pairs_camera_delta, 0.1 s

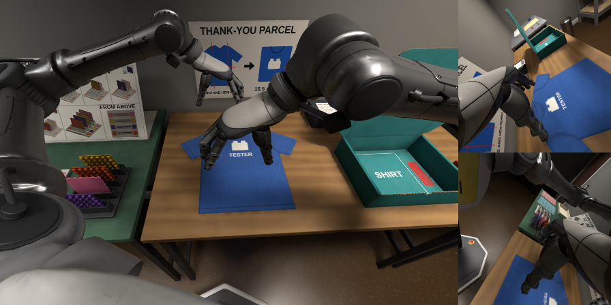R 20 19 392, -3 67 74, -100 -2 -2, 104, tips 9 -10 133, 25 112 135, 6 113 135, -11 113 131. L -31 -156 602, 0 67 75, -99 11 -9, 104, tips 9 10 133, 25 -112 135, 6 -113 135, -11 -113 131. Base. Head 22 48. Camera 1368, 0 -67 -75

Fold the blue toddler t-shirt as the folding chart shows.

R: position x=-4 y=+6 z=-3 rotation rx=+0.4 ry=-0.9 rz=-3.3 thumb thumb_x=+0 thumb_y=+0 thumb_z=+0 index index_x=+0 index_y=+0 index_z=+0 middle middle_x=+0 middle_y=+0 middle_z=+0 ring ring_x=+0 ring_y=+0 ring_z=+0 | L: position x=+0 y=+1 z=+0 rotation rx=+0.0 ry=+0.0 rz=+0.0 thumb thumb_x=+0 thumb_y=+0 thumb_z=+0 index index_x=+0 index_y=+0 index_z=+0 middle middle_x=+0 middle_y=+0 middle_z=+0 ring ring_x=+0 ring_y=+0 ring_z=+0 | base forward=+0 left=+0 turn_left=+0.0
